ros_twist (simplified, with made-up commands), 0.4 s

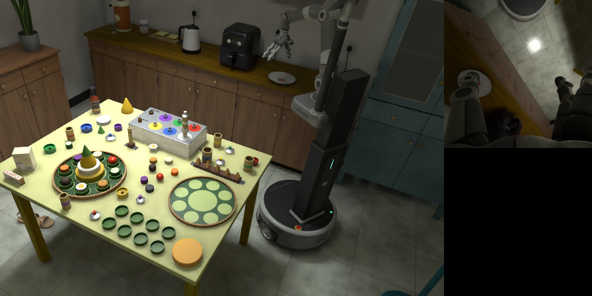R 569 -45 1217, 0 0 -100, 0 100 0, 152, tips 0 -93 176, 30 124 157, 0 90 178, -30 124 157. Base. Camera -1189 1571 2133, 66 -45 -60, -51 -86 8

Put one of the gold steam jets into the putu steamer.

twist: {linear: {x: 0.000, y: 0.001, z: 0.000}, angular: {x: 0.00, y: 0.00, z: 0.00}}
gripper: {position: 0.152}
thumb: {thumb_x: 0.000, thumb_y: 0.000, thumb_z: 0.000}
index: {index_x: 0.000, index_y: 0.000, index_z: 0.000}
middle: {middle_x: 0.000, middle_y: 0.000, middle_z: 0.000}
ring: {ring_x: 0.000, ring_y: 0.000, ring_z: 0.000}
cmd_vel: {linear: {x: 0.274, y: 0.034}, angular: {z: 0.639}}
